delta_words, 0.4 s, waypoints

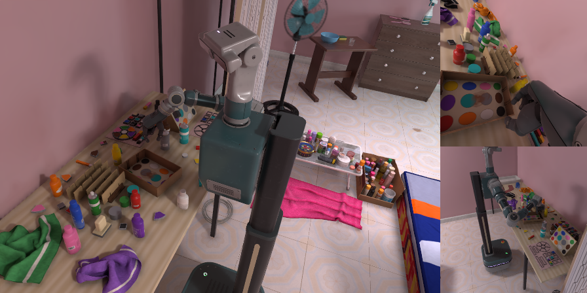R -221 845 1109, 0 100 0, -94 0 -33, 16, tips 15 25 124, 15 70 126, 6 43 74, -10 40 66, -21 39 59. Base. Camera 988, 5 61 79, 100 -9 0

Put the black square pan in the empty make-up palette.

R left 25 down 7 near 103 ccw 25 close 1t500500500i500500500m500500500r500500500l500500500 B500500500
